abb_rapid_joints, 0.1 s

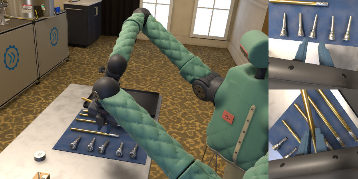R joints -17 122 23 128 -84 73 125, 617 -415 100, 26 -20 -94, -93 -31 -19, 12. L joints 87 12 -66 90 -80 96 -64, 726 -190 126, -16 -33 -93, -60 78 -17, 26. Torso joints 452. Camera 1145 538 679, -55 -73 -42, -82 57 6
T_ROB_R: MoveAbsJ [-17.3,122.1,23.3,128.2,-84.2,72.7,125.0], vmax, fine, tool0;
T_ROB_R: g_MoveTo 12.0;
T_ROB_L: MoveAbsJ [86.8,11.8,-66.2,89.7,-80.3,95.9,-64.3], vmax, fine, tool0;
T_ROB_L: g_MoveTo 25.6;
Set_torso [452.3];

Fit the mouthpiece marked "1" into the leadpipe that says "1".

T_ROB_R: MoveAbsJ [-13.9,120.2,21.2,128.1,-84.5,74.3,132.3], vmax, fine, tool0;
T_ROB_R: g_MoveTo 0.0;
T_ROB_L: MoveAbsJ [85.4,11.0,-67.4,90.8,-81.7,94.3,-63.2], vmax, fine, tool0;
